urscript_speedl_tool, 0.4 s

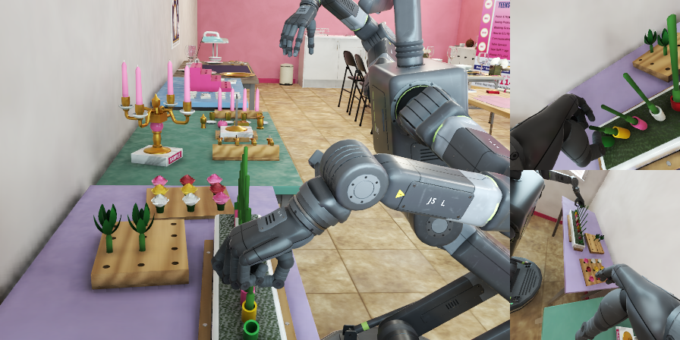R 147 104 1583, 0 100 0, -53 0 -85, 96, tips 15 -12 123, 21 106 124, 4 106 125, -13 107 122, -28 104 102. L 1 368 636, -11 99 11, 99 10 10, 10, tips 17 -29 106, 18 -65 108, 7 -44 74, -10 -40 65, -22 -40 58. Base. Camera 501, 1 29 96, 100 -3 0

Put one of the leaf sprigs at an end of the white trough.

speedl(in_tool([0.000, 0.000, 0.000, 0.00, 0.00, 0.00]), a=5) # right
rq_move(0) # right
set_thumb([0.000, 0.000, 0.000]) # right
set_index([0.000, 0.000, 0.000]) # right
set_middle([0.000, 0.000, 0.000]) # right
set_ring([0.000, 0.000, 0.000]) # right
set_little([0.000, 0.000, 0.000]) # right
speedl(in_tool([-0.019, -0.007, -0.060, 0.00, 0.00, 0.00]), a=5) # left
rq_move(227) # left
set_thumb([0.000, 0.000, 0.000]) # left
set_index([0.000, 0.000, 0.000]) # left
set_middle([0.000, 0.000, 0.000]) # left
set_ring([0.000, 0.000, 0.000]) # left
set_little([0.002, 0.003, 0.002]) # left
set_base([0.000, 0.000, 0.000])
